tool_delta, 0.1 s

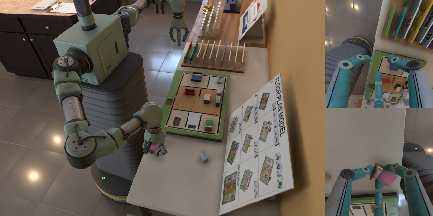R -87 870 616, 0 100 0, -63 0 78, 31, tips 0 -22 146, 22 12 146, -22 12 146. L 45 717 1282, 0 100 0, 88 0 47, 44, tips 0 30 147, 26 -15 146, -26 -15 147. Base. Camera 928, -5 70 71, 100 8 0

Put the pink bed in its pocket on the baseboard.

R434509488500500536485t500505498i489496496m511496496 L500500500500500500501t500500500i500500500m500500500 B500500500
